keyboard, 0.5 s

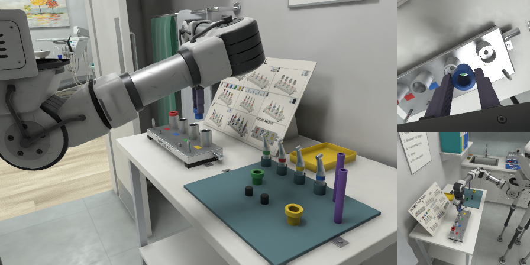R -11 235 935, 0 100 -1, 27 -1 -96, 32. Base. Camera 370, -1 32 95, 100 5 0

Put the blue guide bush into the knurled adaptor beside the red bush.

> a49 f12 w79 q8 x6
